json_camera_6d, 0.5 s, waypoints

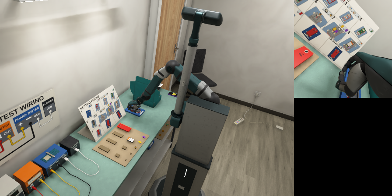R -131 120 1741, -10 83 55, -85 -36 39, 5, tips 18 32 106, 18 60 108, 7 44 65. Base. Camera 1150, 9 -83 -55
{"arm": {"position": [-0.131, 0.120, 1.741], "rotation": [-0.523, 0.425, -0.739, -0.847, -0.359, 0.393], "gripper": 0.005, "thumb": [0.018, 0.032, 0.106], "index": [0.018, 0.060, 0.108], "middle": [0.007, 0.044, 0.065]}, "base": [0.000, 0.000, 0.000]}

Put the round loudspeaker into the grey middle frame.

{"arm": {"position": [-0.132, 0.121, 1.740], "rotation": [-0.522, 0.426, -0.739, -0.847, -0.359, 0.392], "gripper": 0.000, "thumb": [0.018, 0.035, 0.105], "index": [0.019, 0.056, 0.106], "middle": [0.007, 0.044, 0.065]}, "base": [0.000, 0.000, -0.020]}
